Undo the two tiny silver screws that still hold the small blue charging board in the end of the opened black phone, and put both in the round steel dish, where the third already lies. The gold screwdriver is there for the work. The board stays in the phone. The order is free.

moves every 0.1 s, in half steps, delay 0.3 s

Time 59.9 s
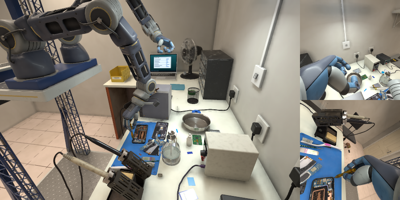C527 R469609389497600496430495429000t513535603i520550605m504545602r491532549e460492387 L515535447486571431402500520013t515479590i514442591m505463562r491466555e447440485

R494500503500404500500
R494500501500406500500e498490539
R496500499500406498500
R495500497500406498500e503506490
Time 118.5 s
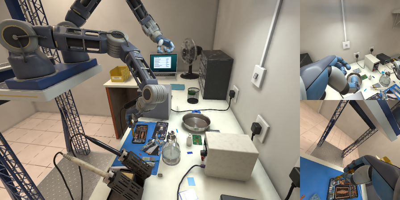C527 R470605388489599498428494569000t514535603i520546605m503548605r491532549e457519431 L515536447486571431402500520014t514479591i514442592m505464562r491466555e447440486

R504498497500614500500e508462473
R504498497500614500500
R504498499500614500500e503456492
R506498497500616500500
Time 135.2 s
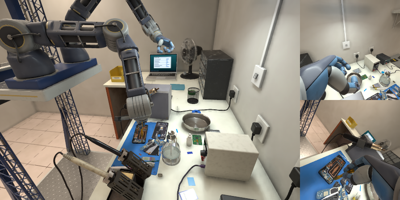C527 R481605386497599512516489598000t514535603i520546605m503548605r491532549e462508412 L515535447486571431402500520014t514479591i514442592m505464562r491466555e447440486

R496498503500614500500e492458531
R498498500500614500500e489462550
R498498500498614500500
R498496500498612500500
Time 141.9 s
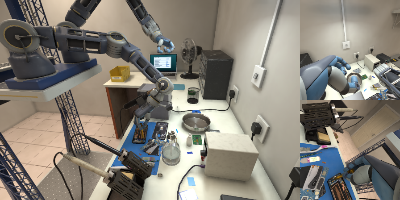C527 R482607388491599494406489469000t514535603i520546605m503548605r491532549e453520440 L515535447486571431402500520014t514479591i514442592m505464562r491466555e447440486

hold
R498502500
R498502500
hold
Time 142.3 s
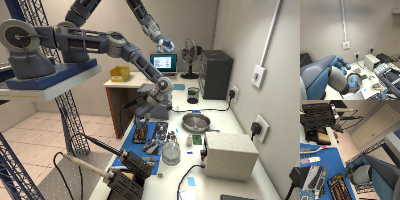C527 R482607388491599494406489469000t514535603i520546605m503548605r491532549e453520440 L515535447486571431402500520014t514479591i514442592m505464562r491466555e447440486

hold
R498498500
R498494500
hold
R498496498
R498500498
hold
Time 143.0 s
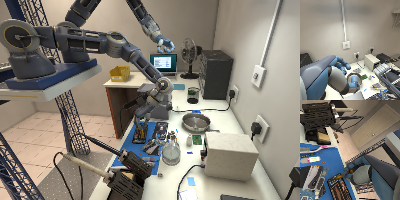C527 R482607388491599494406489469000t514535603i520546605m503548605r491532549e453520440 L515535447486571431402500520014t514479591i514442592m505464562r491466555e447440486

R498502500
R498502500
hold
hold
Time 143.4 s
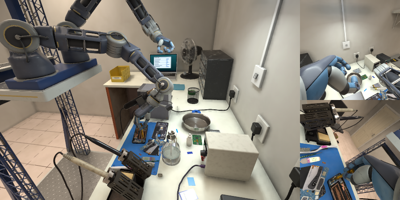C527 R482607388491599494406489469000t514535603i520546605m503548605r491532549e453520440 L515535447486571431402500520014t514479591i514442592m505464562r491466555e447440486

R498502500500490500500
R498502500500478500500
R498500500500468500500
R498500500500462500500e477506540
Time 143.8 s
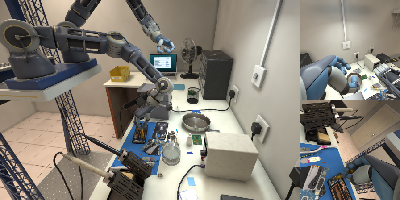C527 R482608388491599494406489468000t514535603i520546605m503548605r491532549e453520440 L515535447486571431402500520014t514479591i514442592m505464562r491466555e447440486

R496502501500454500500
R496500501500450500500
R496500501500448498500
R496500501500450498500
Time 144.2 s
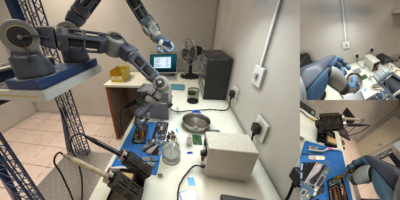C527 R482608388492599492417489446000t515535603i520546605m503548605r491532549e450521446 L515535447486571431402500520014t514479591i514442592m505464562r491466555e447440486

R496500501500456500500
R498500500500464500500
R498500500500476500500
R498500500500486500500
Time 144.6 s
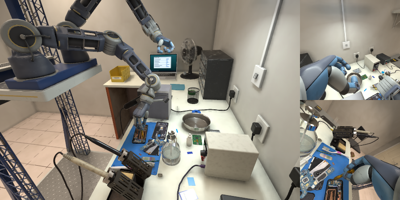C527 R481608388496599490445489417000t514535603i520546605m503548605r491532549e442519458 L515535447486571431402500520014t514479591i514442592m505464562r491466555e447440486

hold
hold
R498496500
R498494500
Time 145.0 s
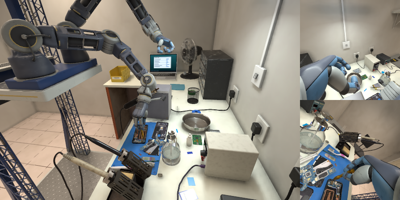C527 R481608388497599489456489411000t514535603i520546605m503548605r491532549e440518461 L515535447486571431402500520014t514479591i514442592m505464562r491466555e447440486

R500492500500500502500
R502492500501500504500
R504496497501500504500
R502498498501500504500
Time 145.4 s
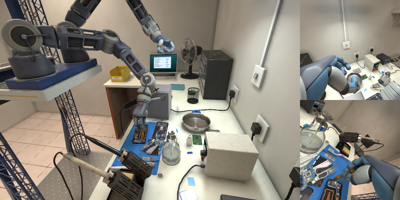C527 R481607388497599489456489411000t514535603i520546605m503548605r491532549e440518461 L515535447486571431402500520014t514479591i514442592m505464562r491466555e447440486

hold
hold
hold
R498502500
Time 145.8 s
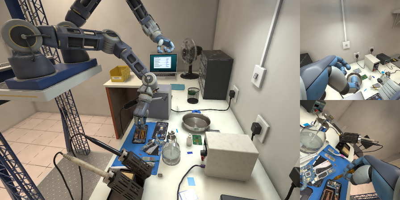C527 R482607388494599490456488411000t514535603i520546605m503548605r491532549e441518460 L515535447486571431402500520014t514479591i514442592m505464562r491466555e447440486

hold
R498502498
R498502498e498510500
R498504500
hold
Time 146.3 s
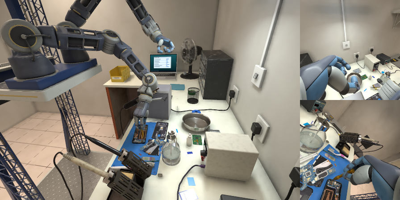C527 R482607388494599490456488411000t514535603i520546605m503548605r491532549e441518459 L515535447486571431402500520014t514479591i514442592m505464562r491466555e447440486

R498502500
hold
hold
R496502501500490500500
R496502501500480500500
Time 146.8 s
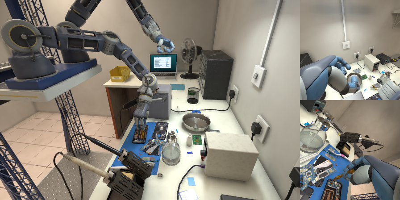C527 R482608388494599490456488411000t514535603i520546605m503548605r491532549e441519460 L515535447486571431402500520014t514479591i514442592m505464562r491466555e447440486

R496502501500470500500
R496502503500460500500
R496502503500450500500
R496502503500442500500
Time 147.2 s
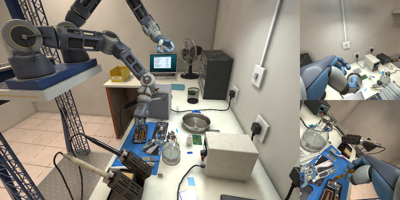C527 R482608388495599489468488406000t515535603i520546605m503548605r491532549e439519462 L515535447486571431402500520014t514479591i514442592m505464562r491466555e447440486

R494502501500436500500
R494502501500432500500
R494502499500430500500
R494502499500428500500
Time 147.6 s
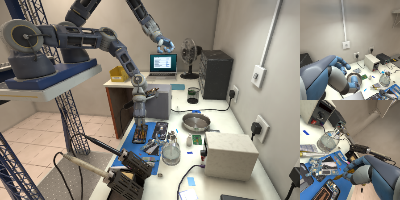C527 R482608388499599488503488401000t515535603i520546605m503548605r491532549e436515466 L515535447486571431402500520014t514479591i514442592m505464562r491466555e447440486

R494502501500430500500
R494500501500434500500
R494500501502440500500
R494502501502446500500e527504460
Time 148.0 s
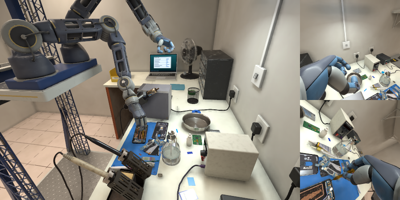C527 R481608388506599489557487418000t515536603i520546605m503548605r491532549e443500458 L515535447486571431402500520014t514479591i514442592m505464562r491466555e447440486

R494502501502456500500
R496502501502468500500
R496502501500478500500
R496502501500486500500
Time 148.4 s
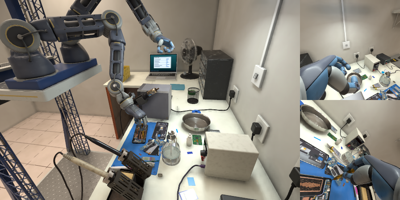C527 R481608388510599492584488447000t515536603i520546605m503548605r491532549e449499450 L515535447486571431402500520014t514479591i514442592m505464562r491466555e447440486

hold
hold
hold
R496502499500484500500
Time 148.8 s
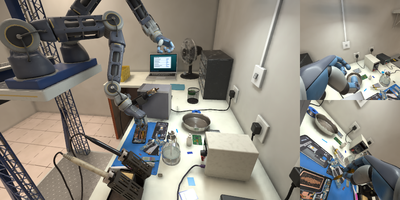C527 R481608388511599493589488456000t515536603i520546605m503548605r491532549e450499448 L515535447486571431402500520014t514479591i514442592m505464562r491466555e447440486

R496502499500464500500
R495502497500444500500e518532471
R495502497500428500500
R495502497500414502500e521550452
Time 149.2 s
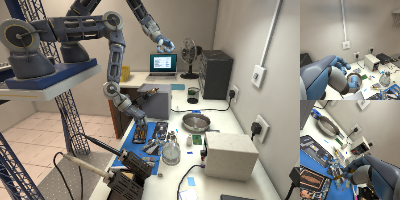C527 R481608388512599495594487467000t515536603i520546605m503548605r491532549e451501446 L515535447486571431402500520014t514479591i514442592m505464562r491466555e447440486

R495502495500406502500e519560449
R495502495502402500500e515566449
R495502495502400500500
R497502496500400502500
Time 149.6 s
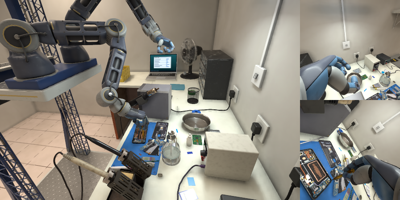C527 R481608388512599500598488518000t515536603i520546605m503548605r491532549e455508440 L515535447486571431402500520014t514479591i514442592m505464562r491466555e447440486

R497502496500400502500e513524439
R497502496502400500500e520490428
R501502496502402500500e518480431
R501502496500402500500e512486446
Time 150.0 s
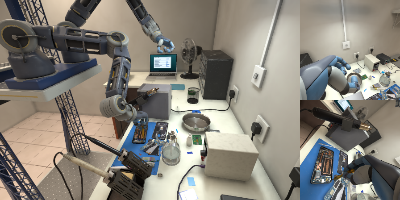C527 R481608388507599509553488584000t515536603i520546605m503548605r491532549e458520426 L515535447486571431402500520014t514479591i514442592m505464562r491466555e447440486

R501502496500400500500e505502465
R502500498500400500500e500510484
R502502500498400500500e498518498
R502502500498402500500e497512507
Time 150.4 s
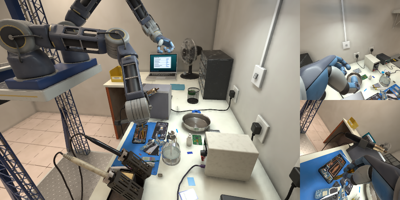C527 R481608387499599513483487598000t515536603i520546605m503548605r491532549e461518415 L515535447486571431402500520014t514479591i514442592m505464562r491466555e447440486

R502502502500404500500
R502502502500412500500
R500502502500426500500
R500502502500444498500
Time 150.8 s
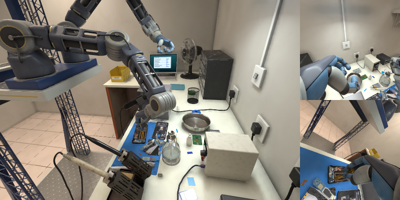C527 R482608387491599509422488561000t515536603i520546605m503548605r491532549e460520416 L515535447486571431402500520014t514479591i514442592m505464562r491466555e447440486

R500502502500460500500
R498502500498478500500
hold
hold
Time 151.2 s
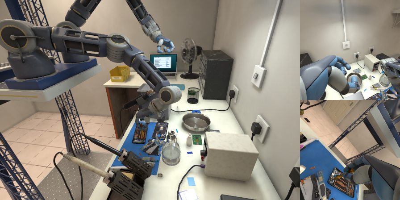C527 R482608387489599505404488525000t515536603i520546605m503548605r491532549e459522422 L515535447486571431402500520014t514479591i514442592m505464562r491466555e447440486

R498498500 L498498498
R498494500
R498492500
R498492500500502500500
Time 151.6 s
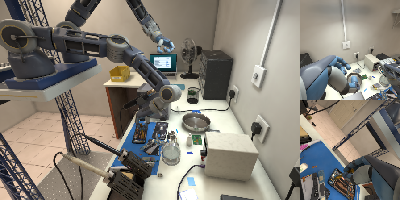C527 R482608387488599503403488519000t515536603i520546605m503548605r491532549e458523424 L515535447486571431402500520014t514479591i514442592m505464562r491466555e447440486

R498494500500518500500
R498496498500540500500
R495498497500564500500
R493498497500582500500
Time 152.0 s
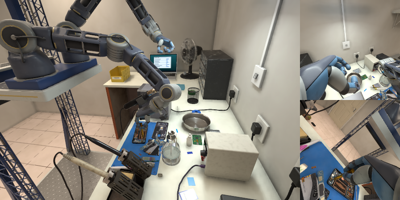C527 R482607387488599504404488525000t515536603i520546605m503548605r491532549e458522424 L515535447486571431402500520014t514479591i514442592m505464562r491466555e447440486

R494498499500598500500e509476462
R494498499500608500500
R496498501500612500500
R494498501500612500500
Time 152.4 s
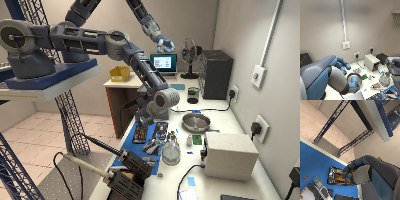C527 R481607387492599509434488574000t515536603i520546605m503548605r491532549e461518415 L515535447486571431402500520014t514479591i514442592m505464562r491466555e447440486

R494498501500612500500e505454489
R494498501500612500500
R494498503500612500500e499454508
R496496503500612500500
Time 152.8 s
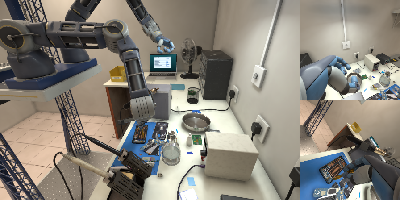C527 R481607387502599512512488598000t515536603i520546605m503548605r491532549e462508411 L515535447486571431402500520014t514479591i514442592m505464562r491466555e447440486

R497498505500612500500e496456525
R499498504500612500500
R499498504500612500500e490462544
R498500502500612500500
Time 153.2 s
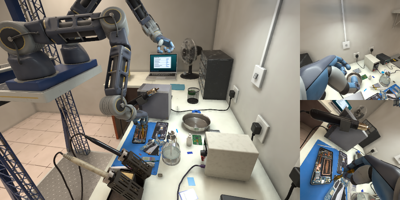C527 R481607388509599507582488555000t515536603i520546605m503548605r491532549e462497414 L515535447486571431402500520014t514479591i514442592m505464562r491466555e447440485

R501498504498610498500e480472572
R500498502498608500500e467488608
R502498502498602500500e453510634
R505496503498596498500
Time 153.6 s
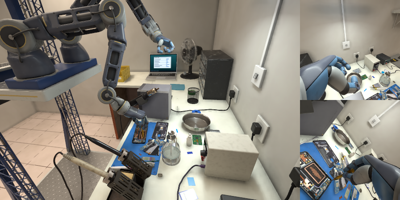C527 R481607388511599498596488475000t515536603i520546605m503548605r491532549e459490424 L515535447486571431402500520014t514479591i514442592m505464562r491466555e447440486

R505496503498584498500e442530617
R505498503498570500500
R507500503498558500500
R509498505500552498500e413622599
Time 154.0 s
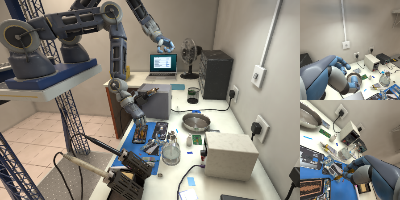C527 R480607388507599491556489418000t515535603i520546605m503548605r491532549e449493450 L515535447486571431402500520014t514479591i514442592m505464562r491466555e447440486

R509496507500556498500e436612558
R506496501498568500500
R502496498498570500500
R500496500500558500500
